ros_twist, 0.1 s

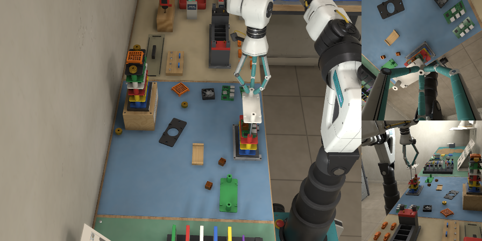R 268 -191 219, -2 20 -98, -93 -36 -6, 12, tips 0 -13 199, 10 6 199, -12 7 199. Base. Camera 435 868 1283, 5 -65 -76, -100 -4 -2

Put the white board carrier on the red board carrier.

twist: {linear: {x: -0.004, y: 0.000, z: -0.018}, angular: {x: 0.00, y: 0.00, z: 0.00}}
gripper: {position: 0.000}
thumb: {thumb_x: 0.000, thumb_y: 0.000, thumb_z: 0.000}
index: {index_x: 0.000, index_y: 0.000, index_z: 0.000}
middle: {middle_x: 0.000, middle_y: 0.000, middle_z: 0.000}
cmd_vel: {linear: {x: 0.000, y: 0.000}, angular: {z: 0.00}}
